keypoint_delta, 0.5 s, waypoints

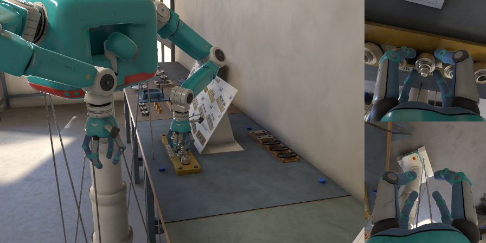R -209 396 805, -1 100 0, -98 -1 20, 44, tips 0 -29 123, 29 0 123, 0 29 123, -29 0 123. L -13 554 1238, -5 100 5, 92 6 -38, 47, tips 0 30 123, 30 0 123, 0 -30 123, -31 0 124. Base. Camera 597, 0 34 94, 100 1 0

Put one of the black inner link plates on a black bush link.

R500500500t500500500i499500500m500500500r500500500 L500500500573505470427495530t500542500i565500487m500457500r436500486 B500500500
